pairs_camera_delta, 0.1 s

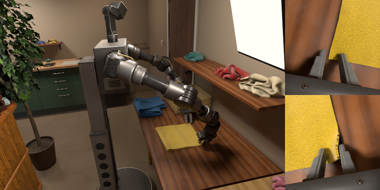R 399 307 1241, -3 60 80, 98 -13 14, 27. L 369 210 1473, 14 99 -3, -98 13 -14, 27. Base. Camera 822, -6 -92 -40

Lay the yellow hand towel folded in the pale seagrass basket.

R: position x=+14 y=-2 z=+2 rotation rx=-0.9 ry=+1.2 rz=-2.6 | L: position x=+10 y=-1 z=+2 rotation rx=+1.1 ry=+0.4 rz=-1.0
